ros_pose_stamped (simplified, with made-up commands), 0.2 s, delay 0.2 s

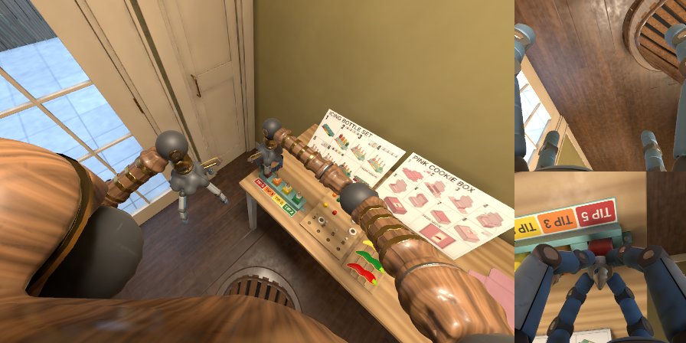R 676 134 106, -1 0 -100, 100 8 -1, 29, tips 0 -23 179, 23 0 178, 0 25 179, -25 0 179. L 365 341 268, -1 0 -100, 0 -100 0, 195, tips 0 110 179, 110 0 179, 0 -110 179, -110 0 179. Base. Camera 105 24 935, 53 16 -83, 29 -96 0
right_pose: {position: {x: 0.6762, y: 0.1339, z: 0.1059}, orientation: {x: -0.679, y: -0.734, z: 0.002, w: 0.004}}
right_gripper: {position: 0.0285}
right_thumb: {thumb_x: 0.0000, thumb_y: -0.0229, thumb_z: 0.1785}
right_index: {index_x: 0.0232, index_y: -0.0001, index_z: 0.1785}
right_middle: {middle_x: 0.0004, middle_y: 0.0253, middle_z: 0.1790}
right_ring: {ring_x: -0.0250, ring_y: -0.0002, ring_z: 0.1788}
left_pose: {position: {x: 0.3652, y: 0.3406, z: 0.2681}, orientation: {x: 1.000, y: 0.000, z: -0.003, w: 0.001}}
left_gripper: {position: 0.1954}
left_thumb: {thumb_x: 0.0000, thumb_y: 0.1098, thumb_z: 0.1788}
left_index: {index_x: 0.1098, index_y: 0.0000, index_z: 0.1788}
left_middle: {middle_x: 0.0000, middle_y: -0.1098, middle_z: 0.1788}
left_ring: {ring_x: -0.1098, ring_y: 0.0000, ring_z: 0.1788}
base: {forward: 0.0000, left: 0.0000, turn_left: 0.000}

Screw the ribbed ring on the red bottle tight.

right_pose: {position: {x: 0.6756, y: 0.1339, z: 0.1058}, orientation: {x: -0.828, y: -0.561, z: 0.004, w: 0.001}}
right_gripper: {position: 0.0135}
right_thumb: {thumb_x: 0.0000, thumb_y: -0.0141, thumb_z: 0.1740}
right_index: {index_x: 0.0105, index_y: 0.0000, index_z: 0.1725}
right_middle: {middle_x: -0.0016, middle_y: 0.0103, middle_z: 0.1720}
right_ring: {ring_x: -0.0111, ring_y: -0.0003, ring_z: 0.1720}
left_pose: {position: {x: 0.3651, y: 0.3404, z: 0.2681}, orientation: {x: 1.000, y: 0.000, z: -0.002, w: 0.001}}
base: {forward: -0.0002, left: 0.0000, turn_left: 0.000}
